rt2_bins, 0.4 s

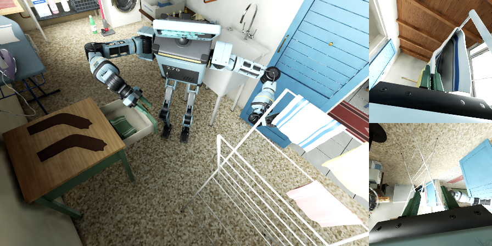R 547 -89 1044, 6 76 -64, -100 1 -9, 51. L 469 634 1124, 44 45 78, 64 -76 8, 3. Base. Camera 1141 162 1806, -59 -4 -81, -20 97 10

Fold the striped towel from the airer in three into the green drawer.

0 128 128 128 128 128 128 137 110 145 130 82 114 101 255 128 128 128
